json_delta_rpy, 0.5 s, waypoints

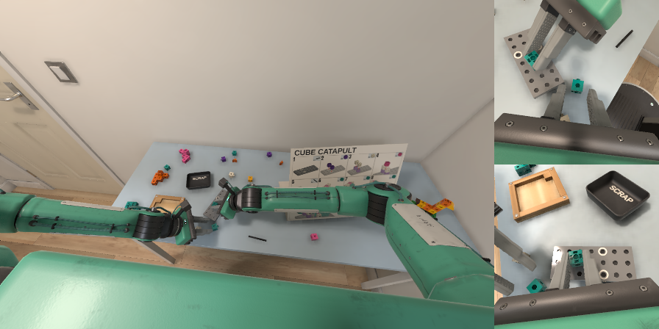R 451 171 823, 18 71 -68, 97 -23 1, 19. L 362 185 824, 33 -60 -73, -89 -46 -2, 34. Base. Head 6 50. Camera 131 11 1481, 64 7 -77, 11 -99 0

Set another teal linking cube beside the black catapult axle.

{"right": {"position": {"x": -0.2, "y": -89.4, "z": 28.1}, "rotation": {"roll": -13.3, "pitch": 3.7, "yaw": -0.2}, "grip": 0.00}, "left": {"position": {"x": 66.3, "y": -9.2, "z": 42.3}, "rotation": {"roll": 19.4, "pitch": 17.7, "yaw": 22.7}, "grip": 0.77}, "base": {"forward": 0.1, "left": 0.1, "turn_left": 0.0}}
